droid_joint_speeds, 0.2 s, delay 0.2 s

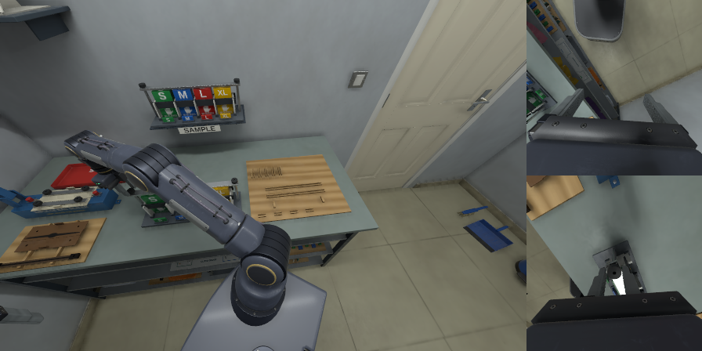R joints -10 62 -20 37 -2 83 165, 667 -202 177, 0 0 -100, 27 -96 0, 29. L joints -15 12 2 98 -20 77 24, 409 176 302, 0 0 -100, 0 100 0, 110. Torso joints 567. Base. Head -63 49. Camera 9 -70 737, 29 -59 -75, -89 -45 0

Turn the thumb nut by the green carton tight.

[-0.01, -0.04, 0.00, -0.04, 0.00, 0.08, 0.00, 0.63, 0.00, 0.00, 0.00, 0.00, 0.00, 0.00, 0.00, 0.00, 0.000, 0.000, 0.000, 0.00, 0.00, 0.00]
